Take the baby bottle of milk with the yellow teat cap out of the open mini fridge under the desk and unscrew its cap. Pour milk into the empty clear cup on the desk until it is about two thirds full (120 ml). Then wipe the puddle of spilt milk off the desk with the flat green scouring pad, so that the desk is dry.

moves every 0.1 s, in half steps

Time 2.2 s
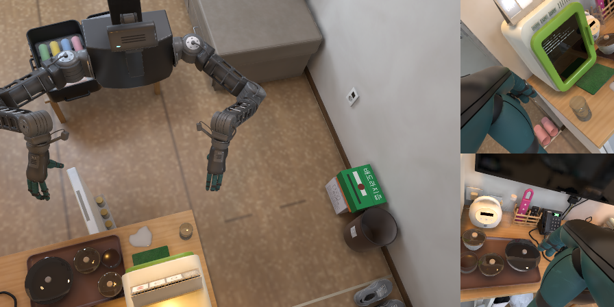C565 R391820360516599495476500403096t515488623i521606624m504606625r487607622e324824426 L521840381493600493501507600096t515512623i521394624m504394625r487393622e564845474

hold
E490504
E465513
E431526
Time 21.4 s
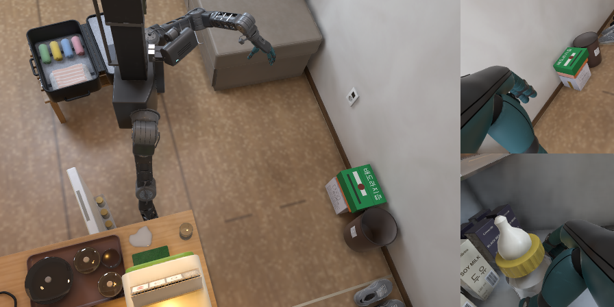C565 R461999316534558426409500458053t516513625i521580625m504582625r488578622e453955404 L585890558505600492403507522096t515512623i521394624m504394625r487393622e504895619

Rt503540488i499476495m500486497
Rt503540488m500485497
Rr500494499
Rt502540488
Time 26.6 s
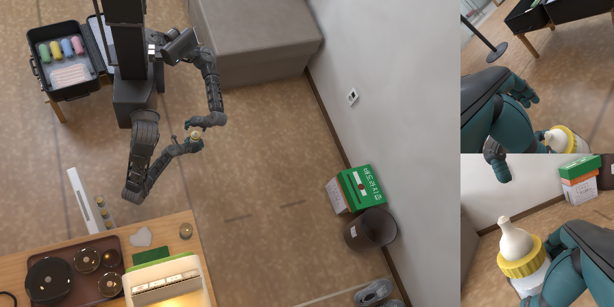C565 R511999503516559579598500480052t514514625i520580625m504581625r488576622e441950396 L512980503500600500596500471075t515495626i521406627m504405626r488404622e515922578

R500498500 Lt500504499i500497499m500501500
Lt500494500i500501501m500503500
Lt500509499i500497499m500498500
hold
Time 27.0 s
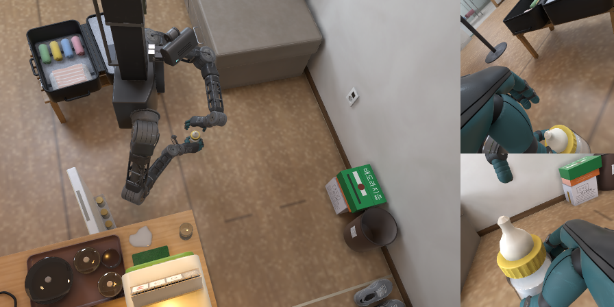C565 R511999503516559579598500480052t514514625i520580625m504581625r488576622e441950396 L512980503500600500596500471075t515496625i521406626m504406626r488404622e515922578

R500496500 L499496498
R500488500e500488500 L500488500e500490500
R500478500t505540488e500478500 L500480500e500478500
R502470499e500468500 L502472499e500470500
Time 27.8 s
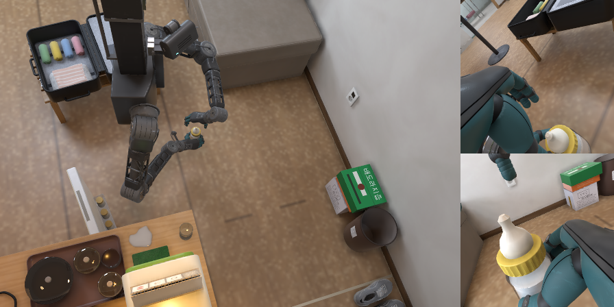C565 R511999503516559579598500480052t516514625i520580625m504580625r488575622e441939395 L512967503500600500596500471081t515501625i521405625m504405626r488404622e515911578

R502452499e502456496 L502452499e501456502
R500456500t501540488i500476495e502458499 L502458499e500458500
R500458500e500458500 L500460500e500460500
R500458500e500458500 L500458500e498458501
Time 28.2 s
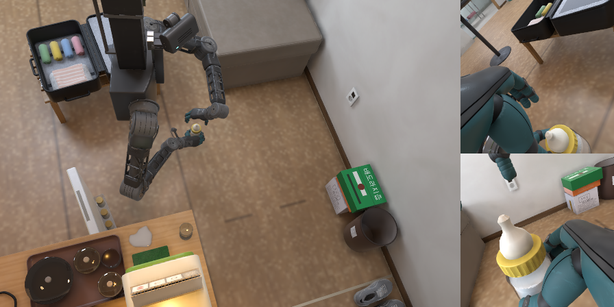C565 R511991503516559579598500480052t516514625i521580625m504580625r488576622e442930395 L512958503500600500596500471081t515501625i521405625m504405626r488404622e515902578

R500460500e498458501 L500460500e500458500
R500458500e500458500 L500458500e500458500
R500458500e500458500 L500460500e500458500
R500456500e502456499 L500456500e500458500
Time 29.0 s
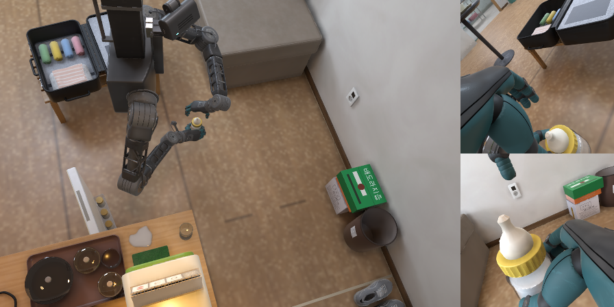C565 R511973503516559579598501480052t516514625i521580625m504580625r488576622e442912395 L512940503500600500596500471081t515501625i521405625m504405626r488404622e515884578

R500458500e500458500 L500458500e500458500
R500456500e500458500 L500458500e500458500
R499458498e500458500 L500460500e500458500
R500458500e500458500 L500458500e500458500
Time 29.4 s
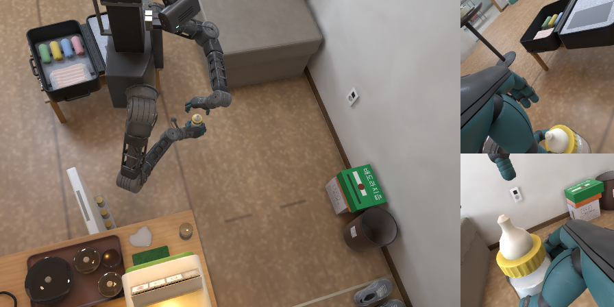C565 R511964503516559579598500480052t516514625i521580625m504580625r488576622e442903395 L512931503500600500596500471081t515501625i521405625m504405626r488404622e515875578

R500458500e500458500 L500458500e500458500
R500456500e500458500 L500458500e500458500
R500458500e500458500 L500458500e500458500
R500458500e500458500 L500458500e500458500
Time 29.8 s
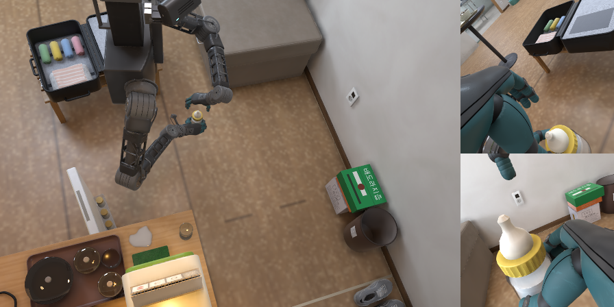C565 R511955503516559579598500480052t516514625i521580625m504580625r488576622e442894395 L512922503500600500596500471081t515501625i521405625m504405626r488404622e515866578

R502458499e500458500 L502460499e500458500
R502458499e500458500 L503460500e500458500
R500458500e500458500 L500458500e500458500
R500456500e500458500 L500456500e500458500
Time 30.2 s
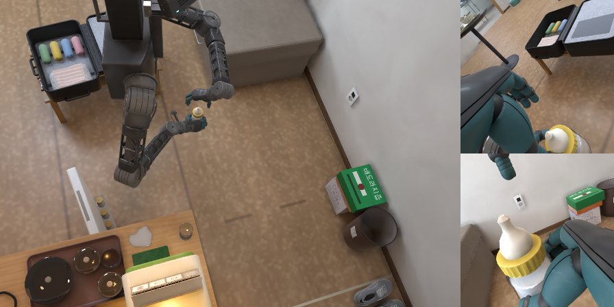C565 R511947503516559579598500480052t516514625i521580625m504580625r488576622e442885395 L512913503500600500596500471081t515501625i521405625m504405626r488404622e515857578

R500458500e500458500 L500458500e500460500
R500458500e500458500 L500460500e500460500
R500462500t500540488m501486496e500458500 L500462500e500460500
R500466500e498460504 L500468500e499460498
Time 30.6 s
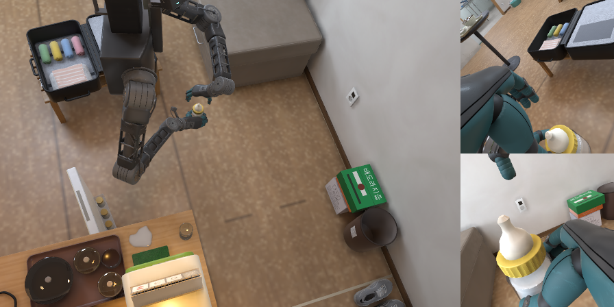C565 R511938503516559579598500480052t515514625i521580625m504581625r488576622e442877395 L512905503500600500596500471081t515501625i521405625m504405626r488404622e515849578

R500476500e498468504 L500476500e499468498
R500484500e498480504 L500486500e499482498
Re500492500 L500494500
hold
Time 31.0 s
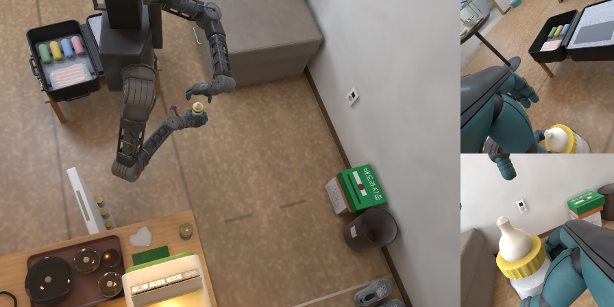C565 R511936503516559579598501480052t514513624i521579625m504581625r488576622e441872396 L512903503500600500596500471081t515501625i521405625m504405626r488404622e515844578

hold
Rt503540488
hold
hold
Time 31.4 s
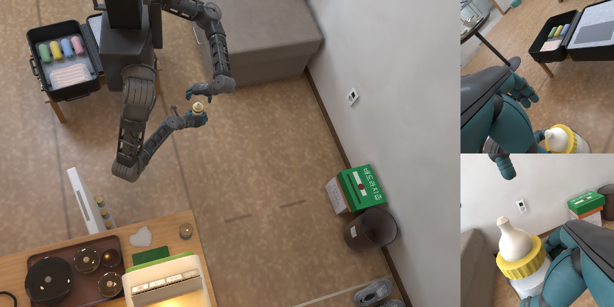C565 R511936503516559579598500480052t514513624i521579625m504580625r488576622e441872396 L512902503500600500596500471081t515501625i521405625m504405626r488404622e515844578

B500500497
B500499490
B500498482
Rt504541488 L499498498 B501497474
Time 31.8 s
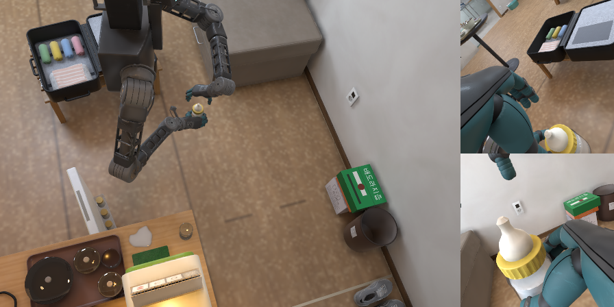C565 R511936500519559579597500476052t514513624i521579625m504580625r488576622e438872395 L512902500500600500595500468081t515501625i521405625m504405626r488404622e517844576

B501496467
B501495460
R499498498 B502495453
B503494446
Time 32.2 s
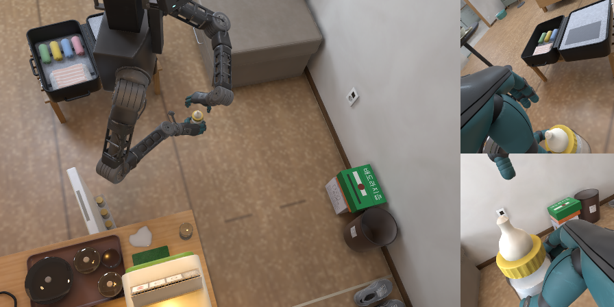C565 R511936489528559576593501464052t515513625i521579625m504580625r488576622e427872394 L512902489500600500590500457081t515501625i521405625m504405626r488404622e525844565

B502493440
B503492435
B504492430
B505491426
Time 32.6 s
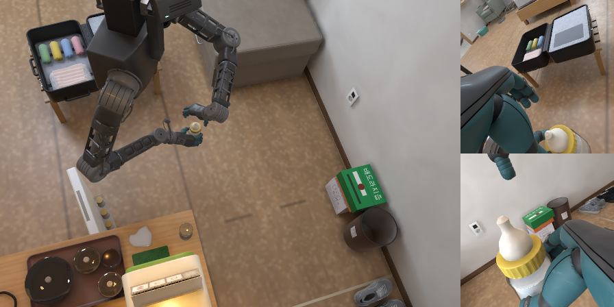C565 R508936471543559569585501447052t515513625i521579625m504580625r488576622e408872395 L509902471500600500580500440081t515501625i521405625m504405626r488404622e537844544

B506491422
B507491419
B507491417
B508491415
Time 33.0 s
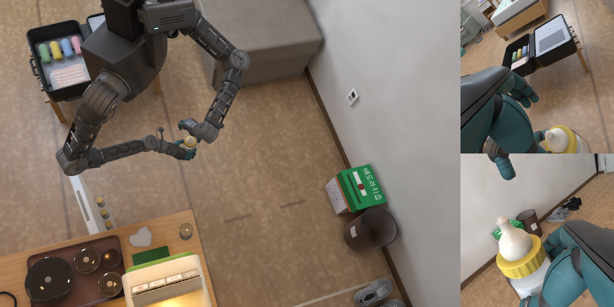C565 R502936451558559557570501428052t515513625i521579625m504580625r488576622e387872401 L503902451500600500563500423081t515501625i521405625m504405626r488404622e546844515

B508491414
B509492414
B510493414
Rt504541488 B510493415
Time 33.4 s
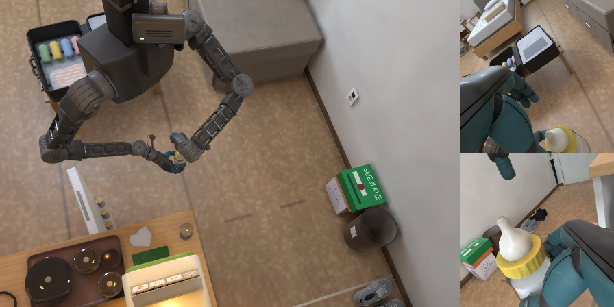C565 R491936433570559540549501413052t515513625i521579625m504580625r488576622e367872413 L492902432500600500542500409081t515501625i521405625m504405626r488404622e550844483

B510494417
B510495420
B509496424
B509497428
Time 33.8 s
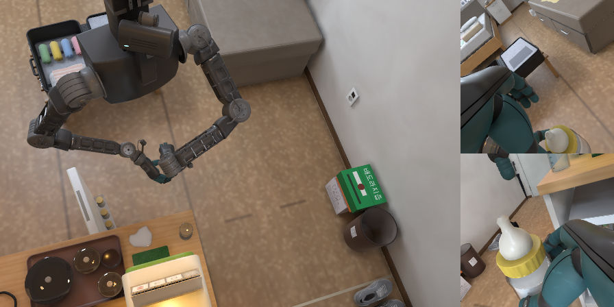C565 R478935419577559523528501404052t516513625i521579625m504580625r488576622e352872428 L479902418500600500520500402081t515501625i521405625m504405626r488404622e547844454

B509497432
B508498437
B507499443
B506499449
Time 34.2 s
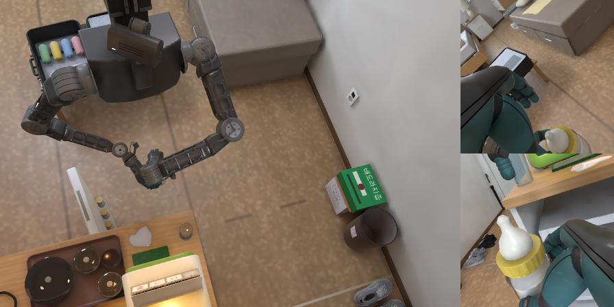C565 R467936410580559509510501401052t516513625i521579625m504580625r488576622e345872443 L468902410500600500502500400081t515501625i521405625m504405626r488404622e541844432

B505499456
B504500463
B503500470
B503500477
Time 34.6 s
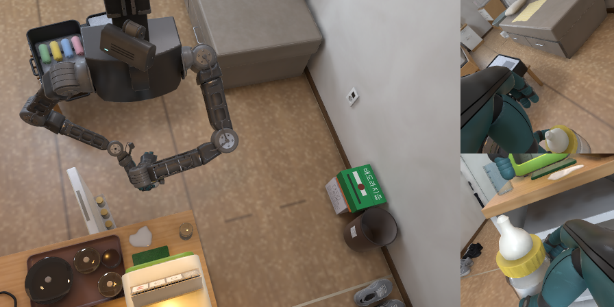C565 R461936407581559500500501400052t516513625i521579625m504580625r488575622e342872453 L461902406500600500491500400081t515501625i521405625m504405626r488404622e535844419

B501500485
hold
hold
hold
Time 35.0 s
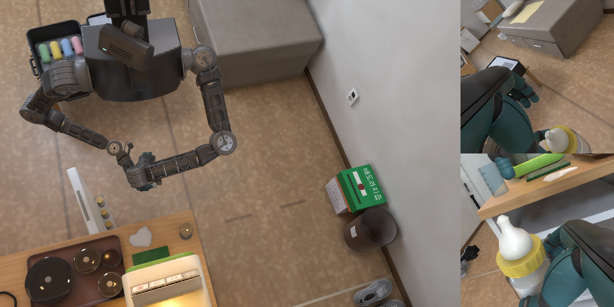C565 R459936407581559499498501400052t516513625i521579625m504580625r488575622e341872456 L460902406500600500489500401081t515501625i521405625m504405626r488404622e534844417

hold
hold
hold
hold
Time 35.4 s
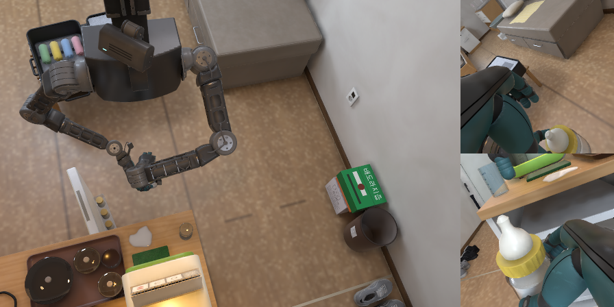C565 R459936407581559499498500400052t516513625i521579625m504580625r488575622e341872456 L460902406500600500489500401081t515501625i521405625m504405626r488404622e534844417

L499508498t500499500i500502500r500501500
L498518496t500494501i500504501m500502500r500503500
L498536496t500498500i500502500m500501500
L497550495t500491501i500506501m500503500r500503500
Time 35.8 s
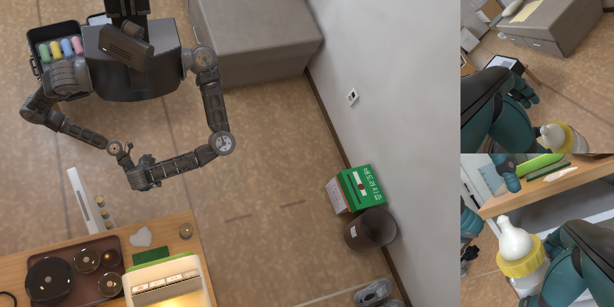C565 R459936407581559499498500400052t516513625i521579625m504580625r488575622e341872456 L459908405500600500489500401076t515498625i521408626m504406626r488406622e533846417

L497556495t499500500i500501500m500501500
L497554495t500491500i500505500m500504500r500502500
L499548498t500503500i500499500m500501500
L500542500t500493500i500504500m500504500
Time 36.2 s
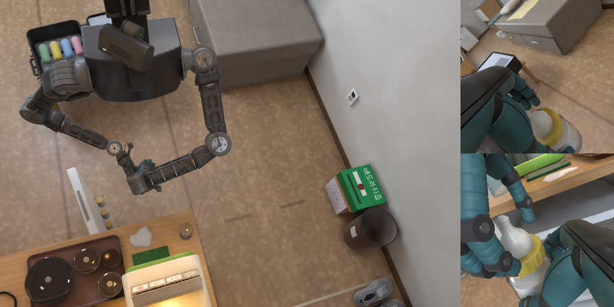C565 R459936407581559499498500400052t516513625i521579625m504580625r488575622e341872456 L459918404500600501489501401069t515494626i521411626m504409626r488408621e530850419

L500530500498500501500t500503499i500500499m500501500r500501500
L500518500t500494500i500504500m500503500
Lt500506499i500497500m500499500
L500502500t500505499i500496500
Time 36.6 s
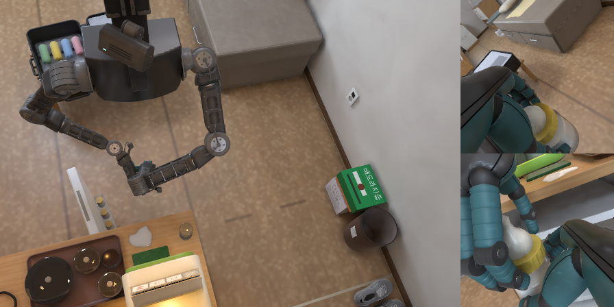C565 R459936407581559499498500400052t516513625i521579625m504580625r488575622e341872456 L459922404500600500489500401067t515493625i521412626m504411626r488409621e529851420

Lt500500499i500503500m500505500r500505500
Lt500497500i500503500m500505500
Lt500495500i500504500m500505500r500505500
Lt500496500i500504500m500499500r500505500
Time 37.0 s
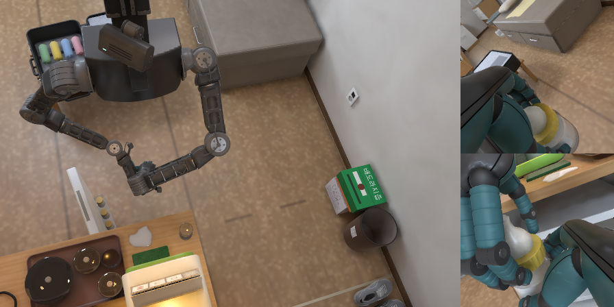C565 R459936407581559499498501400052t516513625i521579625m504580625r488575622e341872456 L459922405500600500489500401062t515491625i521414626m504414626r488415621e529851420

Lt500496500r500505500
Lt500496500i500499500r500505500
Lt500496500r500505500
Lt500496500r500505500
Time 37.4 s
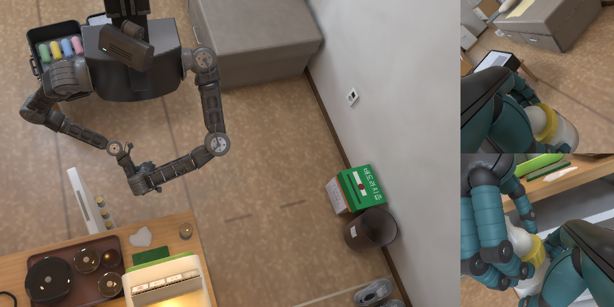C565 R459936407581559499498501400052t516513625i521579625m504580625r488575622e341872456 L459922404500600500489500401059t515486625i521413626m504412626r488421622e529851420

Lt500496500i500499500r500505500
Lt500497500r500505500
Lt500497500r499500500
Lt500497500i500499500r500499500
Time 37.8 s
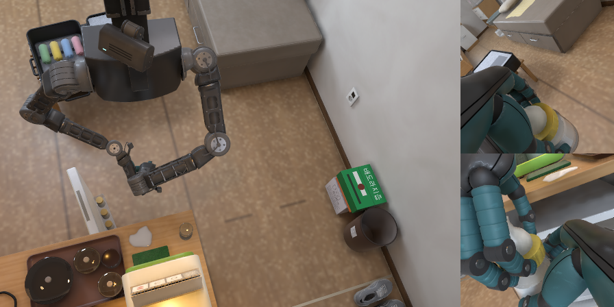C565 R459936407581559499498501400052t516513625i521579625m504580625r488575622e341872456 L459922404500600500489500401055t516483625i521412626m504412626r487424622e529851420

Lt499497500
Lt499497500
Lt500497500i500499500
Lt500497500
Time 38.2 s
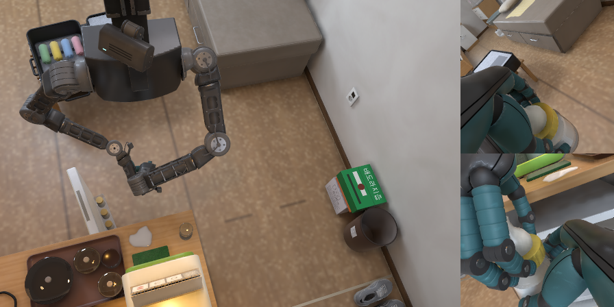C565 R459936407581559499498501400052t516513625i521579625m504580625r488575622e341872456 L459922404500600500489500401053t515479625i521411626m504412626r488423622e529851420

Lt500497500
Lt500495499i500503500m500502500r500494500
Lt502481495i500512500m500507499
Lt503467488i499520498m500512498
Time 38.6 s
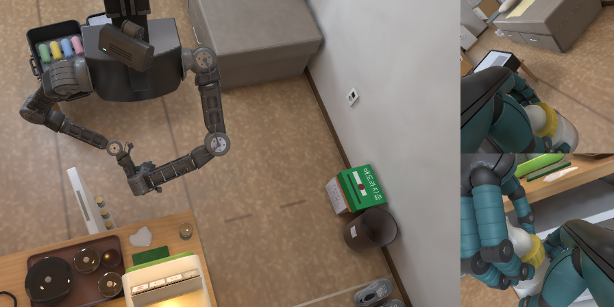C565 R459935407581559499498500400052t516513625i521579625m505580625r488575622e341872456 L459922404500600500489500401048t515476624i521413626m504413625r488418622e529851420

Rt502541488 Lt504465486i499521498m500513498r500499500
Lt504465486i499523497m500515497r500506499
hold
Lr500506500
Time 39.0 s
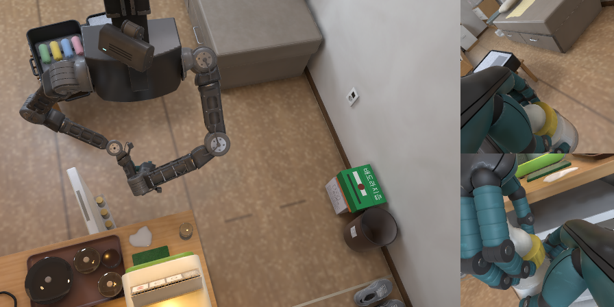C565 R459935407581559499498500400052t515513625i521579625m505580625r488575622e341872456 L459922404500600500489500401046t515475624i521414626m503413625r488422621e529851420

Lr500497501
hold
R500500500500502500500 L500498500500492500500
R500500500500506500500 L502498499500482500500t503465486r500501499
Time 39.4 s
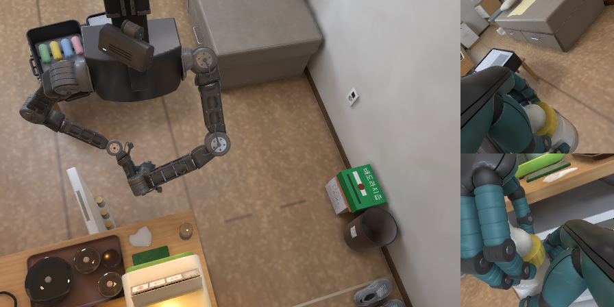C565 R459935407581559498497500400052t515513625i521579625m505580625r488576622e341872456 L459922404500600500493500400046t514475624i522414626m503413625r488419622e529851420

R500500500500508500500 L503500501500474500500r500505499
R501500502500508500500 L504498503500468500500
R501500502500510500500 L501498502500462500500t508465486m501516498r500500501e529502514
R500500500500512500500 L501498502501458502500
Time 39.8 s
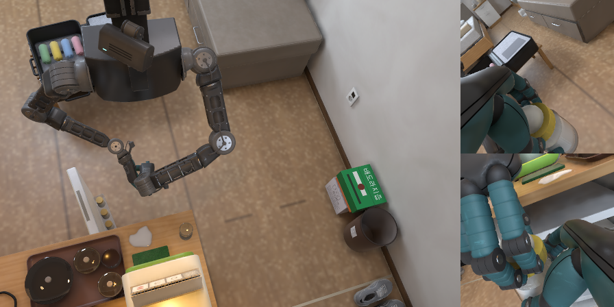C565 R459935407581559494492500400052t512513624i521579625m505581625r488577622e342873458 L459922405500600499516499401046t506474623i524415626m505412626r487419622e534853422

R501500502500514500500 L503496501501452502500t515465486r500503500
R501502502500518500500t508540488m499485496 L504496503502446499500t518466487m499518497r500507499
R502502504500520500500 L502496504502440499500t521466486
R502502504500520500500t510540488i498477495 L502496504500434500500
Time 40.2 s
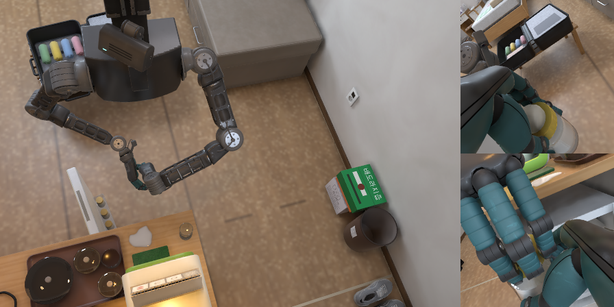C565 R459935407580559486482501402052t515513624i521579625m504580625r488576622e345873462 L460922405500600500552499415046t516475624i523415626m504414626r487423621e542855428

R503500501500522500500 L504498507500428500500t513464485i496522497m499516497r500496500
R500502500500522500500 L504500509501426502500t504464485m500513497r500494500
R500502500500522500500 L504500512503426501500e554506556
R500500500500522500500 L501498511502426499500t501464486m502512498r501502500
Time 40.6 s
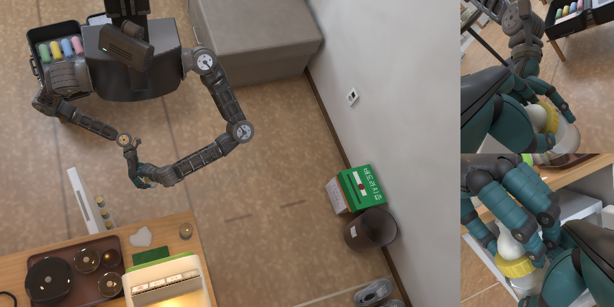C565 R459935407577559474468500405052t516512625i520578625m504579625r488574621e349875468 L460922406500600500588500453046t520475624i520414625m502415625r487419621e553857439

R502500499500520500500 L499498512500426500500t501465486r501506500
R502500499500520500500 L499498512500426500500t501465486r500504500
R502500499500520500500t503542488m500488497r500497500 L496498511501426502500r500497500
R502500499502520499500 L495500512501426502500
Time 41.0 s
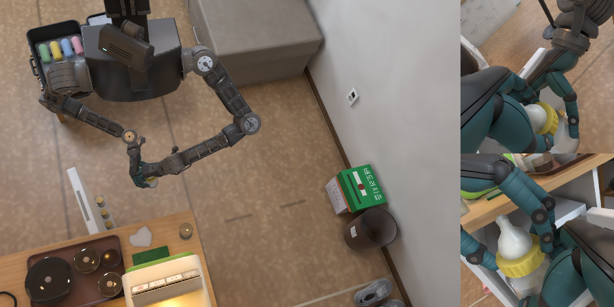C565 R459935407572559463455500411052t516512625i520578625m504579625r488575621e355877474 L461922407501600500600499506046t518475624i521414625m503414626r488421622e561858450

R502500499502520499500 L492500511500426500500
R502500499500522500500 L491498509498428501500t502465486r500502500
R502500499500522500500 L491498509498428501500r500505500
R503500501502520499500 L493498508498426501500
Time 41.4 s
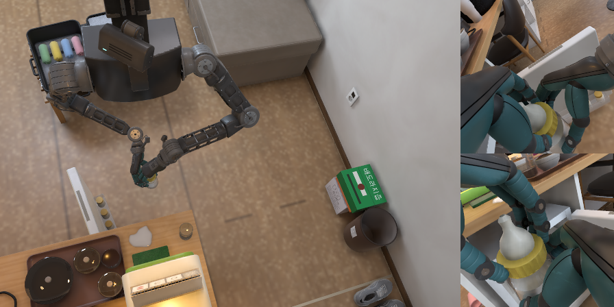C565 R459935407566559453442500419052t515513624i520579625m504580625r487575622e361878478 L459921409500600500582500557046t516475624i521414626m503413625r488422622e560865463

R503500501502520499500 L491498504500426500500m503515497r500497500
R503502501500520500500 L490498503499426498500
R504502500500520500500 L490500503497426499500
R504500500502520499500 L490498503497426499500r500503500
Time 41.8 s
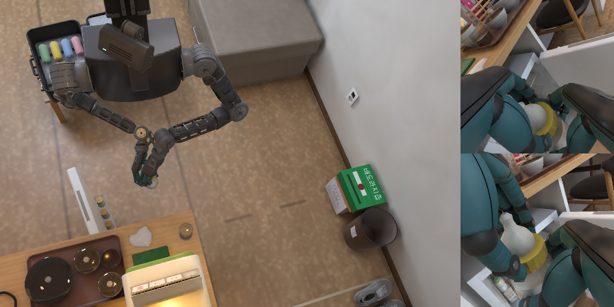C565 R459935407558559444431500428052t516513625i520579625m503580625r487575622e368879482 L458921409500600500541500591046t515475624i521414626m504413625r488419622e550875477

R504500500502520499500 L489498501499426498500r500506499
R503500501500518500500 L490498498499426498500r500504500
R504500500500518500500 L490498498499426498500r500497500
R504500500500520500500r501496500 L490498498499424498500e404528518
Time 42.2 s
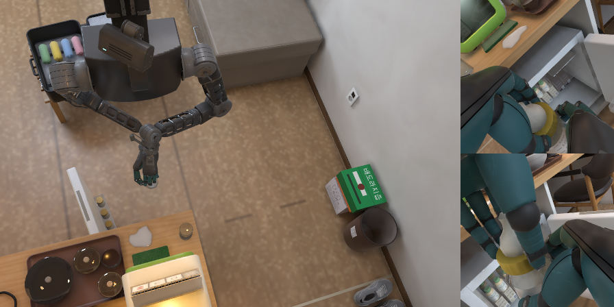C565 R459935407550559437421501438052t516513625i520579625m503580625r487575622e375879485 L457921408499600500488500599046t515475624i521414626m504413625r488421621e532884486

R505500502501520502500 L492500497501424497500
R504500500500520500500 L491498495501426497500r500502500
R504500500500518500500t501541487r501497500 L493498495500432500500r500505500
R504500500500516500500 L494498496500440500500
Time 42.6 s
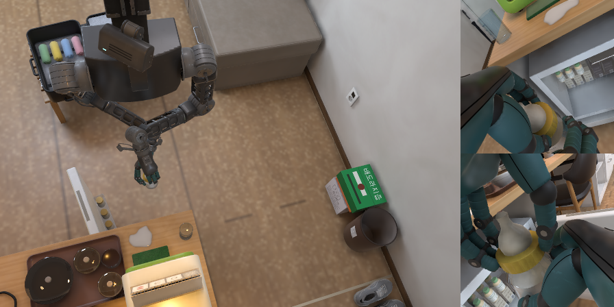C565 R459936407541559431413501450052t517513624i520579625m503580625r488575622e382879487 L456921408499600499441500580046t515475624i521414626m504413625r488422621e513887488

R505498502500512500500 L496500497501452497500r500497500
R504498500500508500500 L496500497501466497500e457498490
R502498499498504501500t500540488i501476495m501486496 L497500499502482499500
R502498499498502501500 Lt503466487r500503500
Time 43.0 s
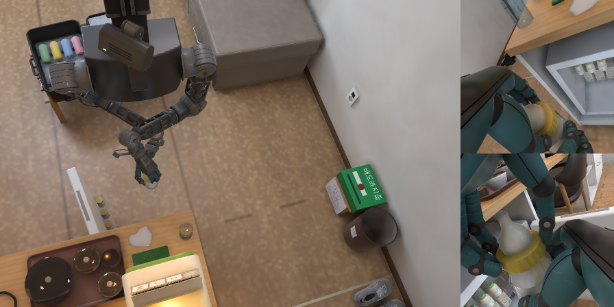C565 R459936407537559428411500455052t517514624i520580625m503580625r488575622e386879487 L456921407499600500425500566046t516475624i521414626m504413625r488419621e503887488

Lr500506500
Lr500503500
L497500499500500500500r500497500
L497496499
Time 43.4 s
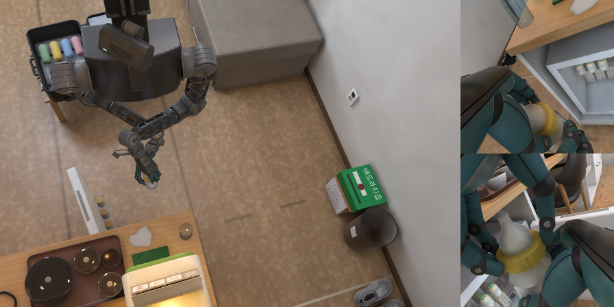C565 R459936407537559428411500455052t516514624i521580625m504580625r488575622e386879487 L456921407500600500425500566046t515475624i521414626m504413625r488420622e503887487

Rt499540488m501486496r501495499 L498490501
L498488501r500502500
L500488500r500504500
hold
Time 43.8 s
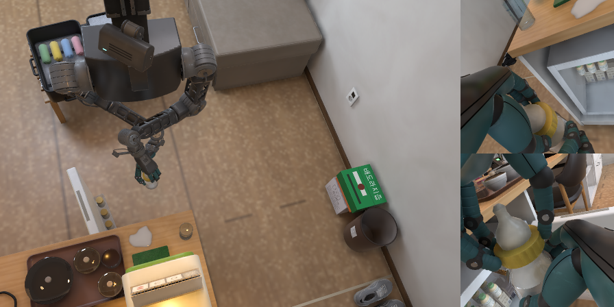C565 R459935407537559428411501455052t515514624i521580625m504581625r488576622e386879487 L456918407500600500425500566046t515475624i521414626m504413625r488422622e503887487

Rr500493499 Lr500498500
hold
hold
L499490498m502515498r500501500
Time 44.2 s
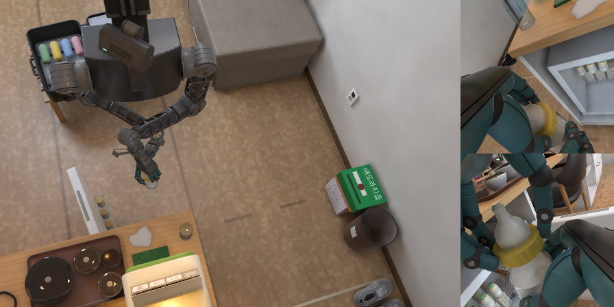C565 R459935407537559428411500455052t515514624i521580625m504581625r487575622e386879487 L456918407500600500425500566046t515475624i521414626m504413625r488419622e503887487

Rr501494499 L499478498
L503460496500504500500
L512448492500512500500r500499500
L533444481499530498500
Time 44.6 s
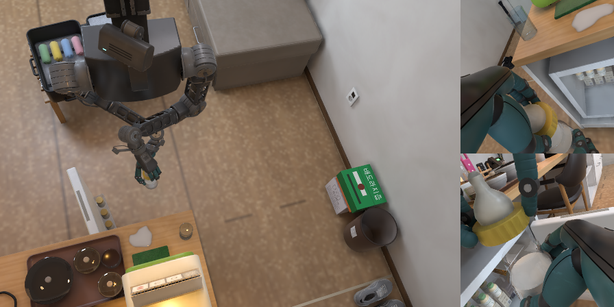C565 R459935407537559428411500455052t514513624i521579625m504581625r488576622e387879487 L457909406499600500429500571046t515475624i521414626m504413625r488420622e503887486

L554448469499546498500
R501494497500498500500e493504495 L566450458500556500500r500501500e594498473
R497486490500496500500 L568452457500560500500
R492474479500492500500 L567452456500562500500
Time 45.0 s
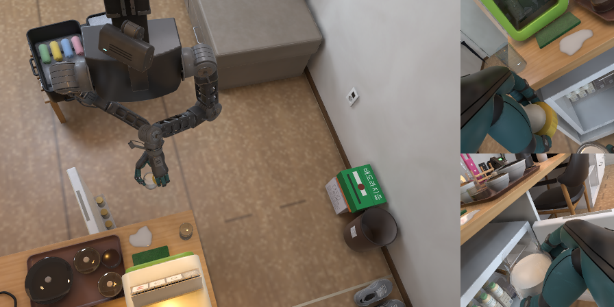C565 R459934406538559429412500453052t514513624i521579625m504581625r488576622e385880487 L471899398500600500463500593046t515475624i521414626m504413625r488421622e521886481

R489464470500490500500 L567452456500562500500r500499500
R484450459500484500500e455502482 L567452456500562500500
R481438449498482501500e438506460 L565456452500560500500
R479430444498478501500t503540488r501493498e441502467 L557462440500558500500r500501500
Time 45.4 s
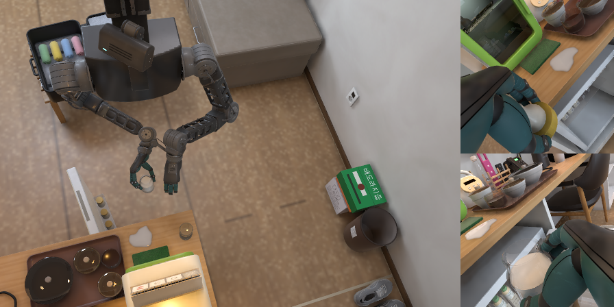C565 R455923397546559434418500443052t514513624i521579625m504581625r488576622e376880483 L485890387501600500507500600046t515475624i521414626m504413625r488420622e540880475

R480430441500478500500e452498479 L552470430501556502500
R481428443500478500500 L548480421501554502500
R480428441498478501500r501495499 L543488412500552500500r500499500
R482434437498478501500 L537492399500550500500
